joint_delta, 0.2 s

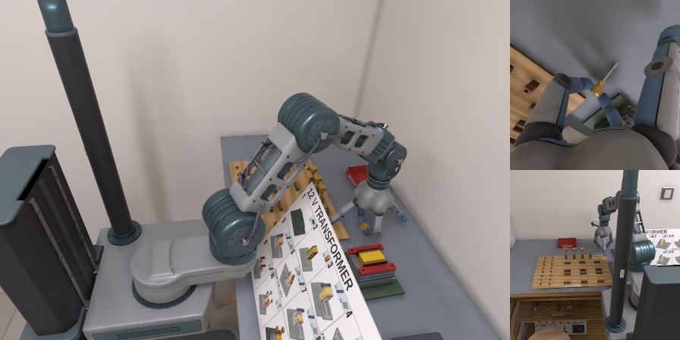R joints -2 -15 31 95 0 54 108, 627 130 44, 1 0 -100, -2 -100 0, 21, tips 0 -19 158, 121 0 141, 0 21 158, -122 0 140. Torso joints 576. Base. Camera 186 -508 764, 13 79 -60, 99 -15 2

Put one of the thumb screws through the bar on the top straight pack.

R498503482488500531499485t500502499i500500500m500497499r500500500 B500500500
